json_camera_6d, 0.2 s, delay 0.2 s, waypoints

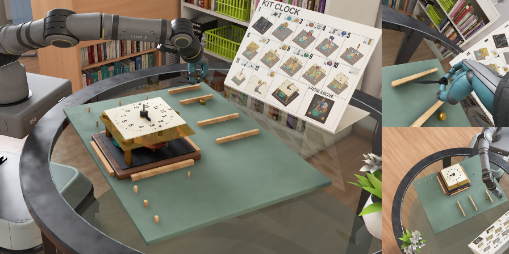R 21 -132 1459, -3 87 49, 59 -38 71, 7, tips 14 25 90, 15 53 91, 5 37 56. Base. Camera 649, 3 -87 -49
{"arm": {"position": [0.021, -0.132, 1.459], "rotation": [-0.808, -0.311, 0.501, 0.589, -0.381, 0.713], "gripper": 0.007, "thumb": [0.014, 0.025, 0.090], "index": [0.015, 0.053, 0.091], "middle": [0.005, 0.037, 0.056]}, "base": [0.000, 0.000, 0.000]}

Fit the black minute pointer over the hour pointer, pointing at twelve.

{"arm": {"position": [0.008, -0.152, 1.409], "rotation": [-0.572, -0.417, 0.706, 0.819, -0.258, 0.512], "gripper": 0.004, "thumb": [0.015, 0.027, 0.090], "index": [0.015, 0.050, 0.090], "middle": [0.005, 0.037, 0.057]}, "base": [0.000, 0.000, 0.000]}
